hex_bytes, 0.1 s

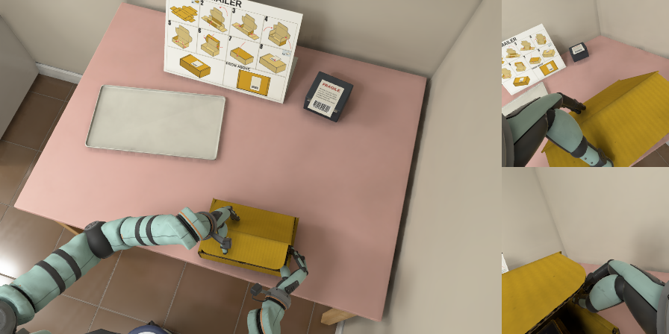R 101 1186 244, -12 39 91, 98 -12 18, 0, tips 15 31 105, 22 45 106, 4 42 105. L -54 1126 280, 27 91 -31, -25 -25 -94, 81, tips 13 10 103, 17 -87 105, 3 -90 105. Base. Camera 2080, 0 93 38, 100 0 0

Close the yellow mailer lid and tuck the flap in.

800800800800800800FFF8008008008008008008008008008008008008008008000008007E180580C81780580081A7FF800800800
